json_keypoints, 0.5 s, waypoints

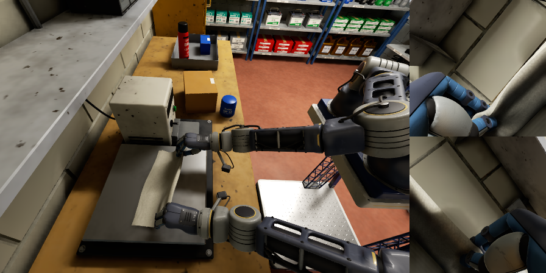R 862 78 113, 66 0 -75, 75 0 66, 0, tips 12 30 104, 18 39 104, 3 38 105, -10 38 102. L 887 285 114, 66 -8 -75, -74 9 -67, 0, tips 14 -28 103, 18 -39 104, 4 -33 102, -10 -38 103. Camera 794 441 618, -3 -66 -75, -100 -2 5
{"right": {"points": [782.3, 77.8, 203.0, 854.6, 78.0, 106.8, 869.5, 77.9, 120.1], "thumb": [11.9, 30.1, 104.2], "index": [17.9, 38.9, 104.4], "middle": [3.4, 37.8, 104.8], "ring": [-10.5, 38.3, 101.7]}, "left": {"points": [807.3, 294.3, 203.4, 879.2, 285.9, 107.2, 894.1, 284.1, 120.5], "thumb": [13.9, -28.1, 102.9], "index": [18.0, -38.9, 104.4], "middle": [4.0, -33.4, 102.5], "ring": [-10.5, -38.1, 102.6]}}

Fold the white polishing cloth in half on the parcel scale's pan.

{"right": {"points": [721.4, 79.2, 157.6, 813.1, 83.0, 79.7, 824.7, 83.5, 95.9], "thumb": [19.0, 70.2, 79.3], "index": [13.9, 15.0, 89.1], "middle": [5.0, 25.7, 97.0], "ring": [-10.5, 39.0, 101.7]}, "left": {"points": [747.5, 302.3, 159.0, 838.4, 291.1, 80.9, 850.0, 289.8, 97.1], "thumb": [18.3, -62.2, 82.8], "index": [13.8, -15.7, 89.9], "middle": [5.4, -25.7, 97.9], "ring": [-10.5, -38.0, 102.6]}}
